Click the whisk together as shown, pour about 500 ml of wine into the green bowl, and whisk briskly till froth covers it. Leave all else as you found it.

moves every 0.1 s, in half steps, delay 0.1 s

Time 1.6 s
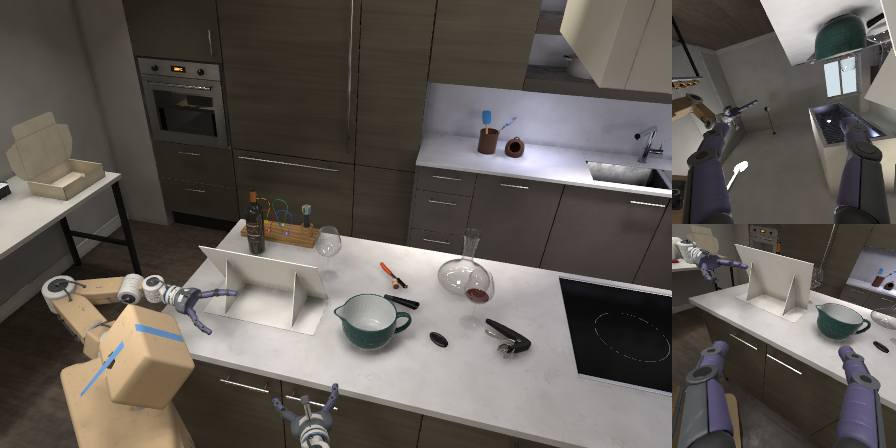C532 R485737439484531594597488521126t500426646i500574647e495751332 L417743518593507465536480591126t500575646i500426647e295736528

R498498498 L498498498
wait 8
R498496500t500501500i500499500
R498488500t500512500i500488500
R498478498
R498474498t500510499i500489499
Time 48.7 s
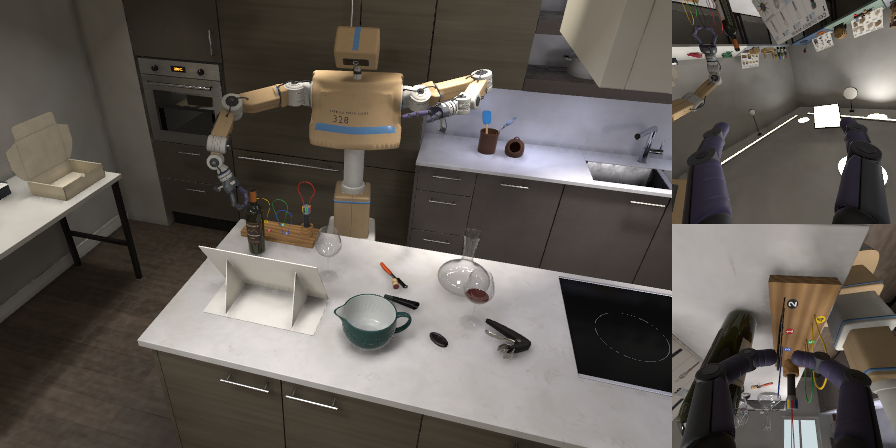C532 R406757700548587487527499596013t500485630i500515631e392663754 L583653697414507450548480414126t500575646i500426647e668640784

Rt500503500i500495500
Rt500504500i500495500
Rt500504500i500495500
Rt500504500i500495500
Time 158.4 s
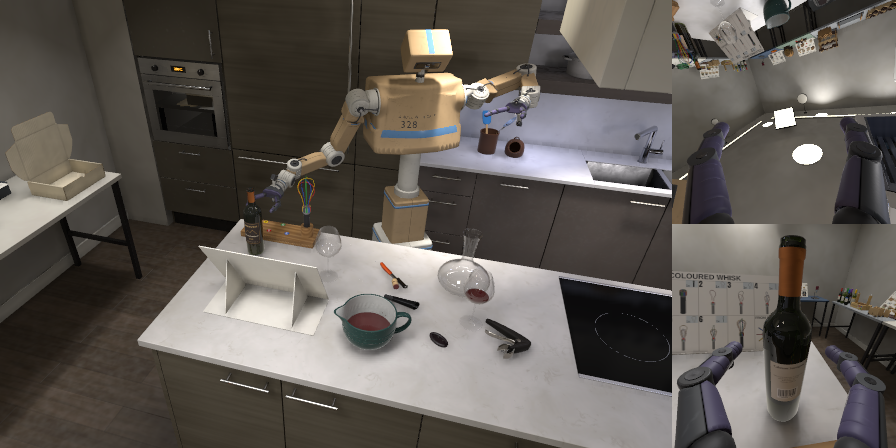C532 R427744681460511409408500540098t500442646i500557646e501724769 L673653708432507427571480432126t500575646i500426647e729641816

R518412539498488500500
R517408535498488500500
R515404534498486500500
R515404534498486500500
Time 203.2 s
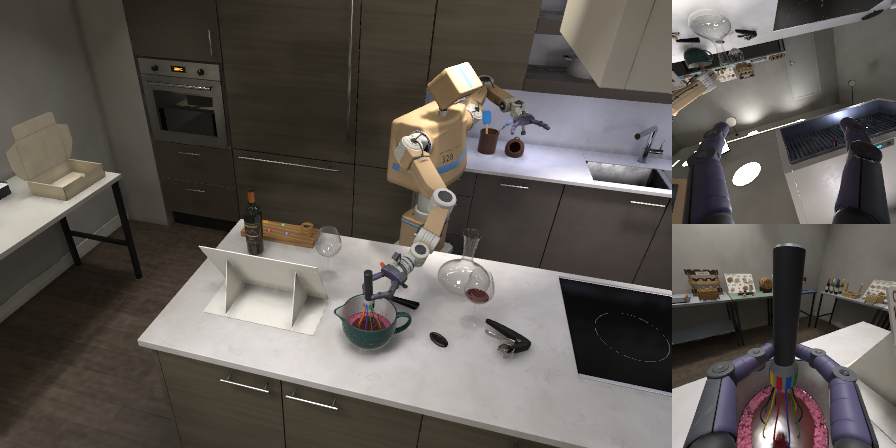C532 R531742539427517434433500574019t500483645i500518646e603714637 L721684752491507401598480490126t500575646i500426647e699670872

R502496509502502500500
R521496536508510502500
R536496541510510500500
R543494467491482494500
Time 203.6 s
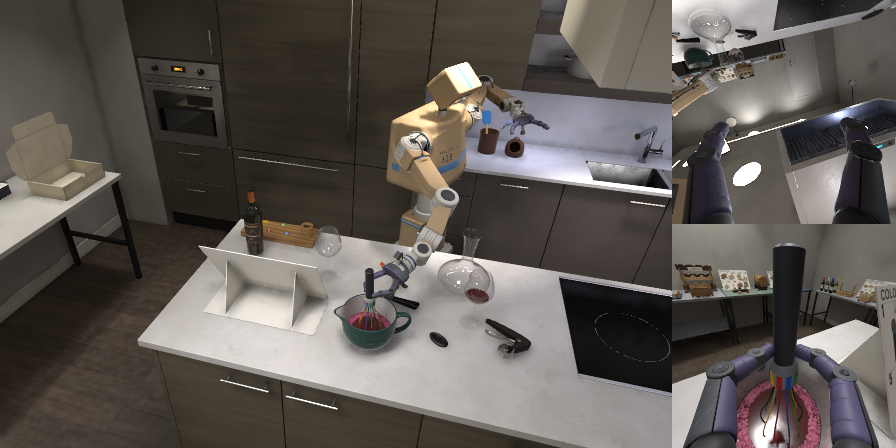C532 R534742543424519438436497577019t500483645i500518646e606713638 L721684752491507401597480490126t500575646i500426647e698670872

R514496405474460490500
R409500461483484502500
R353500550503520513500
R472496602524538510500e568478516
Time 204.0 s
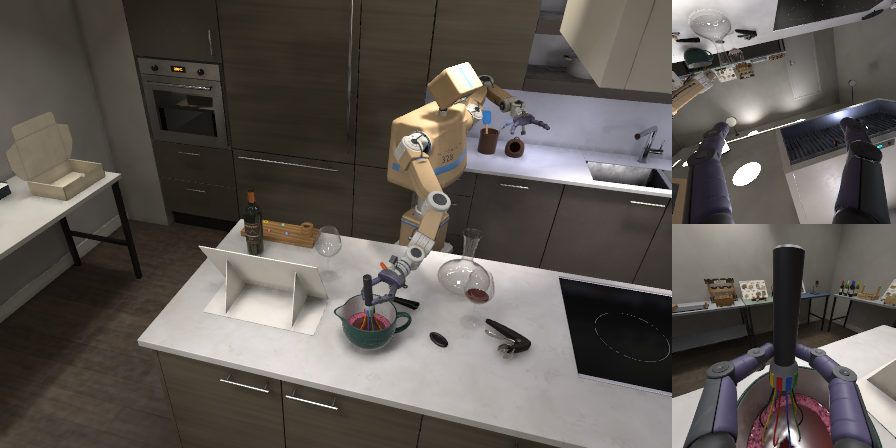C532 R526742535432513428428504569019t500483645i500518646e597716636 L721684752491507401597480490126t500575646i500426647e698670872

R616494592529530498500
R628490488502490490500
R551494385472456487500
R433502409474470496500
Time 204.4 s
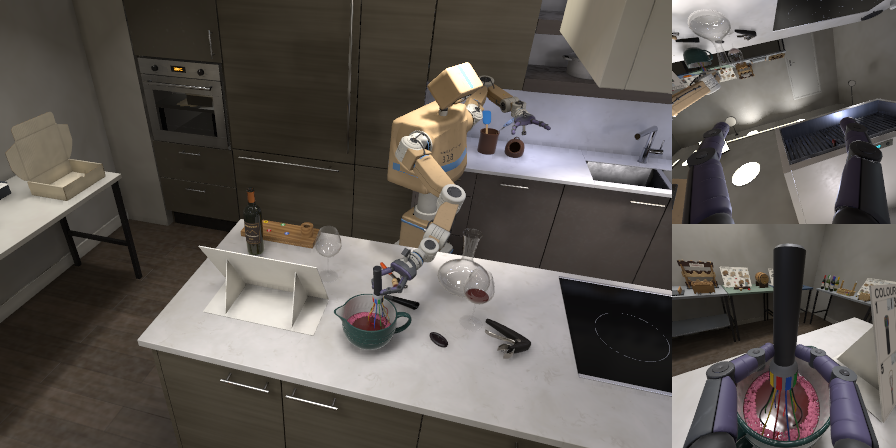C532 R540741540429519432431500573019t500483645i500518646e611712640 L723685753491507401598481490126t500575646i500426647e699670872

R335502513493510511500
R413496585516532512500
R586494610533536501500
R646490536516508493500
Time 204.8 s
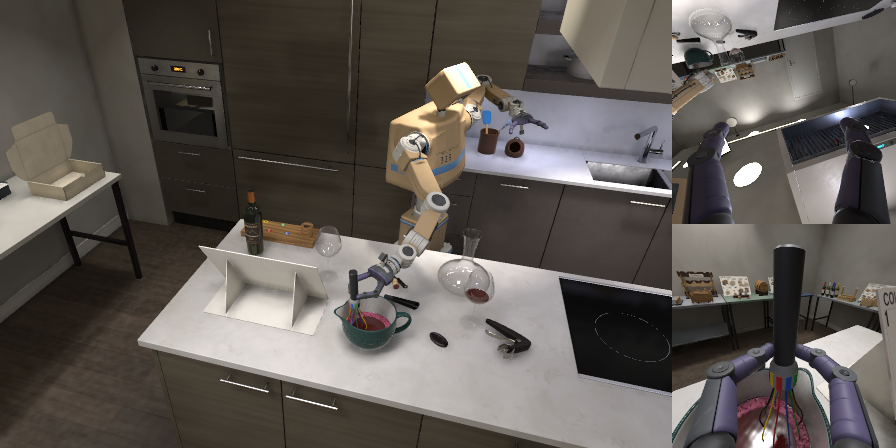C532 R524743544424517438436497577019t500483645i500518646e598717636 L719684752491507401597480490126t500575646i500426647e698670872

R583490416480466489500
R480500382469456491500
R367504470485492503500e401524473
R363500561508526512500
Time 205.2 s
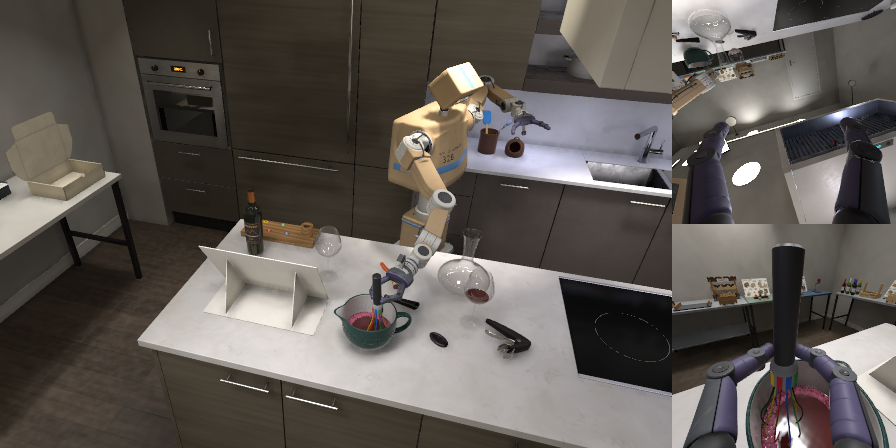C532 R534742532435515425425506566019t500483645i500518646e601716637 L721684752491507401597480490126t500575646i500426647e698670872

R515494606527538508500
R637490573525522498500
R617488463496482491500
R530496378470452487500
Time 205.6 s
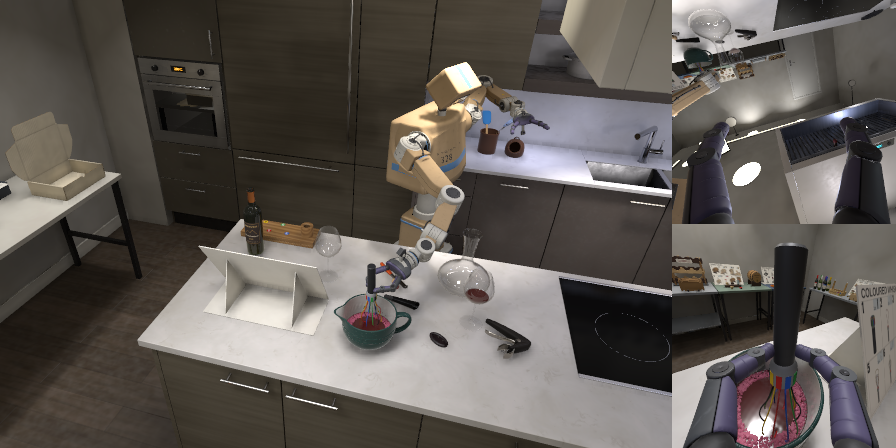C532 R538741547423521439437495578019t500483645i500518646e612712640 L722685753491507401598481490126t500575646i500426647e699670872

R410504426476474497500
R336502528497514512500
R444496594520536511500e544488512
R613492600531534499500e638448536
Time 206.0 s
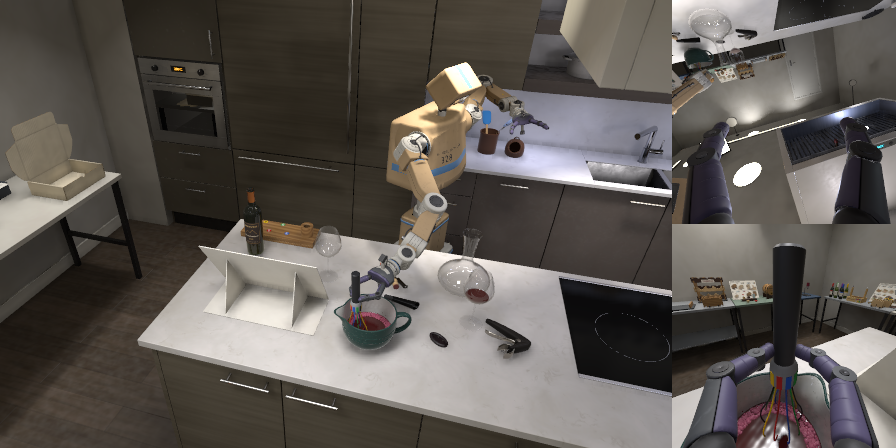C532 R518742539427513433432501574019t500483645i500518646e595718636 L720684752491507401597480490126t500575646i500426647e698670872

R643488512510500492500e585464524
R571492397476458488500e454510479
R457502394471462493500
R348502490488500508500
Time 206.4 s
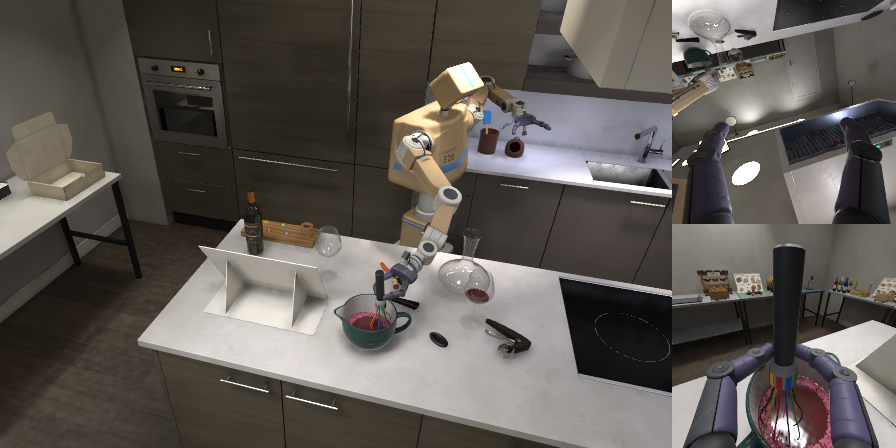C532 R540741534434517427426505568019t500483645i500518646e607713638 L723685753491507401598481490126t500575646i500426647e699670872

R389498573511530513500
R557494610530538505500
R646490554522514495500
R603490437488472489500
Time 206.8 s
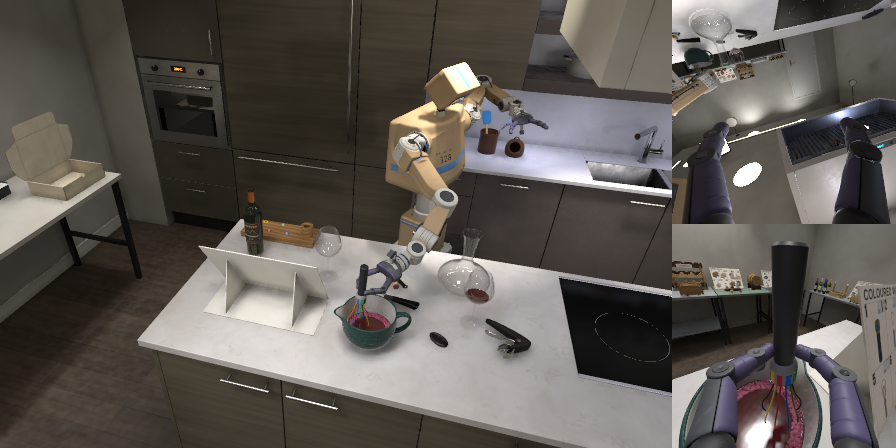C532 R532742548422520441439494579019t500483645i500518646e607714638 L720684752491507401597480490126t500575646i500426647e698670872

R506500376468454488500
R389504448482484500500
R348500545504520511500
R483494599522536509500e570478518
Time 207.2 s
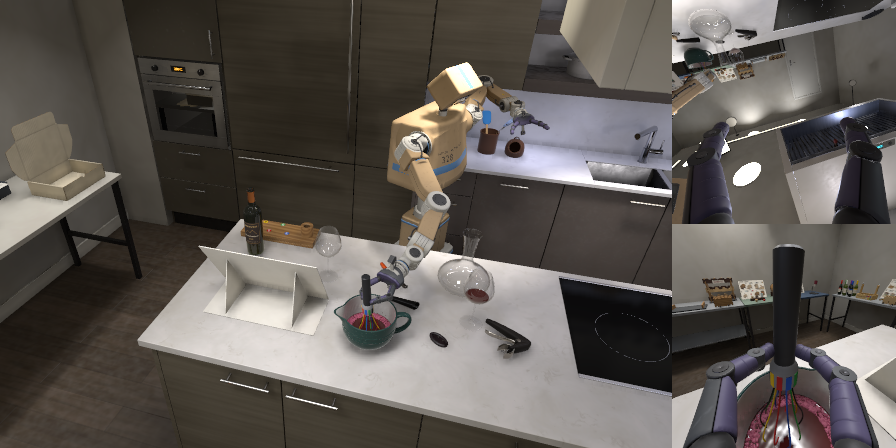C532 R524742535431514429429504570019t500483645i500518646e597717636 L720684752491507401597480490126t500575646i500426647e698670872

R627492589529528498500
R630490487504490491500
R554494383472454487500
R433502409472468496500
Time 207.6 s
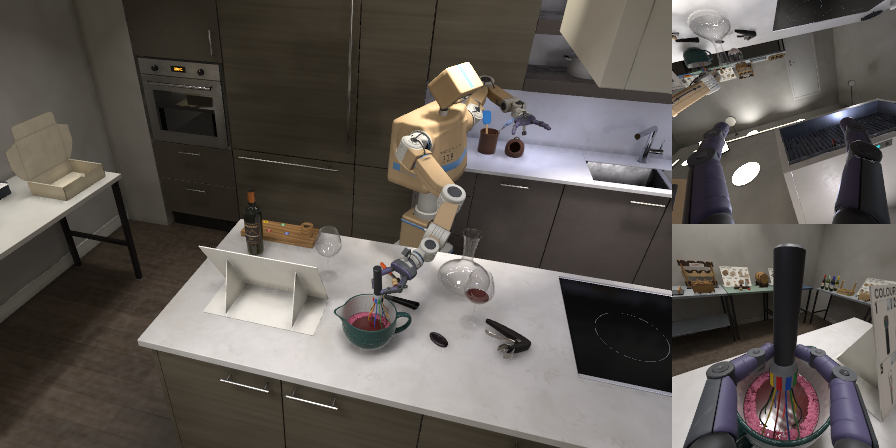C532 R540741541428519433432500573019t500483645i500518646e611712640 L723685753491507401598481490126t500575646i500426647e699670872

R338502510493508511500
R419496584516532512500
R588494608533538501500
R645490529514506493500
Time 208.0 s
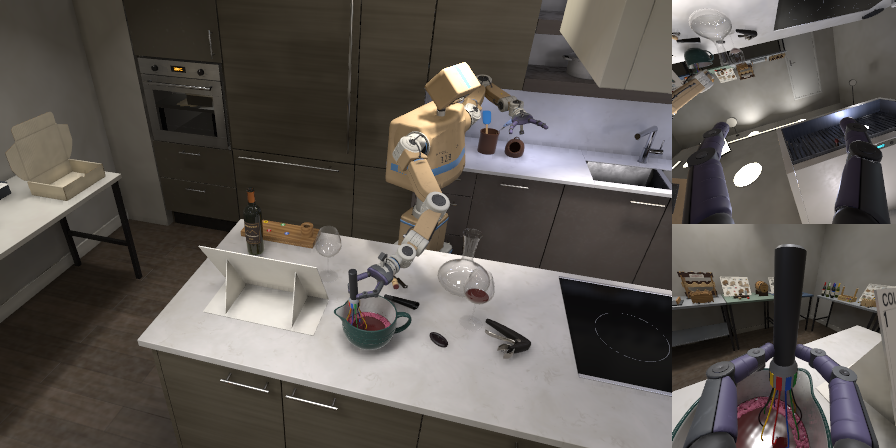C532 R523743544424517437436497577019t500483645i500518646e599717636 L719684752491507401597480490126t500575646i500426647e698670872

R583490406480462489500
R491500404477468493500
R443502497498504502500
R456498541507518506500
